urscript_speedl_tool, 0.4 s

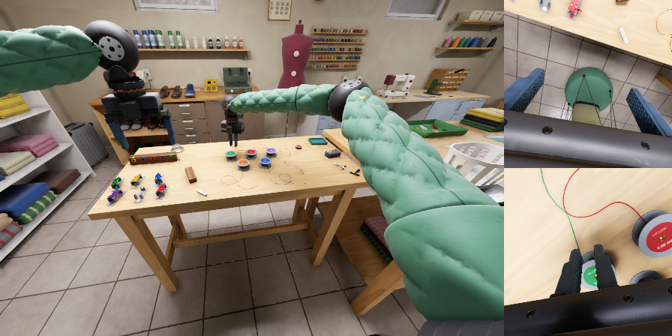R -99 421 822, 0 100 0, 97 0 -25, 18. L -282 209 419, 0 100 0, 97 0 24, 110. Camera 480, 0 58 82, 100 0 0

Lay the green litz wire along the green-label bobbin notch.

speedl(in_tool([0.045, -0.037, 0.086, -0.01, -0.02, -0.04]), a=5) # right
rq_move(214) # right
speedl(in_tool([-0.002, -0.002, 0.000, 0.00, 0.00, 0.00]), a=5) # left
rq_move(0) # left
